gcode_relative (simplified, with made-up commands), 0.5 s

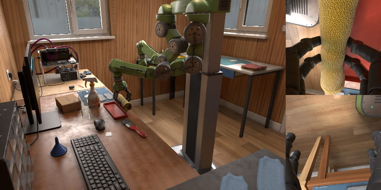R 173 -475 114, 0 0 -100, 0 100 0, 126, tips 18 -74 147, 18 74 147, -18 74 147, -18 -74 147. L 435 -69 61, -15 -3 -99, 98 15 -16, 35, tips 19 26 147, 18 -25 147, -18 -27 147, -18 24 147. Base. Camera 688 1209 597, -27 -89 -35, -95 30 -2

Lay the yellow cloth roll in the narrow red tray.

T2 G91 G1 X40.8 Y6.0 Z-17.5 A0.3 B-0.8 C0.0 S20.2
